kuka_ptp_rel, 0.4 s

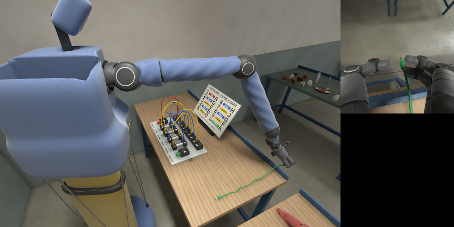R joints -24 97 -78 71 12 -13 -95, 44 -1220 895, 7 -60 -80, -98 -19 6, 30, tips 0 -27 158, 15 26 161, -15 26 160. Torso joints 926. Base. Camera -715 -431 1847, 82 -1 -57, -3 -100 -2

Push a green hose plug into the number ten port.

PTP_REL {A1 -0.30, A2 0.50, A3 -0.56, A4 0.46, A5 0.68, A6 -0.07, A7 0.42}
GRIP(30.6)
